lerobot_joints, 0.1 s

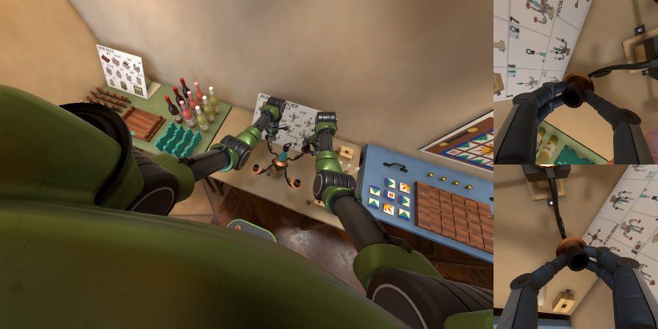R joints -10 38 47 -12 -105 -30, 673 -115 1011, 23 18 -96, 74 61 29, 21, tips 0 -19 144, 12 19 146, -12 19 146. L joints -10 37 48 11 -105 29, 669 114 1010, 28 8 -96, -91 -30 -29, 21, tips 0 19 144, 12 -18 146, -12 -21 146. Torso joints 844. Base. Camera 92 23 1827, 39 16 -91, 38 -92 0
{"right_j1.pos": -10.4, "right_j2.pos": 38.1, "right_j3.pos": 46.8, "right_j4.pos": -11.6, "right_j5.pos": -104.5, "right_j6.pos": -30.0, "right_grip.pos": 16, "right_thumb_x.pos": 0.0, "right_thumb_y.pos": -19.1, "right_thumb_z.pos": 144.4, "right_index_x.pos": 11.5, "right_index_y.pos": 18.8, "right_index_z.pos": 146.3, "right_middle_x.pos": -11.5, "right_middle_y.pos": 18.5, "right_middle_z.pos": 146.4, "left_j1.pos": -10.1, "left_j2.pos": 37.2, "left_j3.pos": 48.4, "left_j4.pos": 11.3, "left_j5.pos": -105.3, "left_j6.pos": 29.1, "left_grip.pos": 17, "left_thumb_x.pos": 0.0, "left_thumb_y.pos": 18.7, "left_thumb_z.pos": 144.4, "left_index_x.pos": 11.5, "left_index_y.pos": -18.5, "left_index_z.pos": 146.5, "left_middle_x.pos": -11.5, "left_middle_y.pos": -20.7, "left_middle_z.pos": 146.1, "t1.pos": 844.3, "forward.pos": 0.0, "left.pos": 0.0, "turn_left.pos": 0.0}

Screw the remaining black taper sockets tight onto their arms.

{"right_j1.pos": -10.2, "right_j2.pos": 38.2, "right_j3.pos": 46.8, "right_j4.pos": 3.0, "right_j5.pos": -107.5, "right_j6.pos": 7.5, "right_grip.pos": 5, "right_thumb_x.pos": 0.0, "right_thumb_y.pos": 3.5, "right_thumb_z.pos": 134.5, "right_index_x.pos": 11.5, "right_index_y.pos": 1.2, "right_index_z.pos": 139.7, "right_middle_x.pos": -11.5, "right_middle_y.pos": 1.2, "right_middle_z.pos": 139.8, "left_j1.pos": -10.1, "left_j2.pos": 37.5, "left_j3.pos": 48.0, "left_j4.pos": -3.2, "left_j5.pos": -108.2, "left_j6.pos": -8.2, "left_grip.pos": 5, "left_thumb_x.pos": 0.0, "left_thumb_y.pos": -3.5, "left_thumb_z.pos": 134.4, "left_index_x.pos": 11.5, "left_index_y.pos": 1.1, "left_index_z.pos": 138.8, "left_middle_x.pos": -11.5, "left_middle_y.pos": -2.0, "left_middle_z.pos": 139.2, "t1.pos": 844.4, "forward.pos": 0.1, "left.pos": 0.0, "turn_left.pos": 0.0}
